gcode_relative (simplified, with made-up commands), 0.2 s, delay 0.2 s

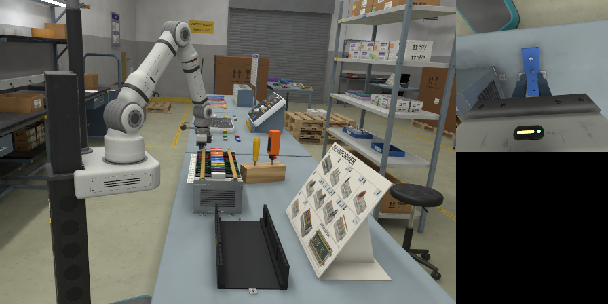R 460 197 57, 0 0 -100, 42 91 0, 22. Base. Camera -250 -1379 549, 46 85 -26, 88 -46 5

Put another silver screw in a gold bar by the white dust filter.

G91 G1 X-0.7 Y0.8 Z-10.3
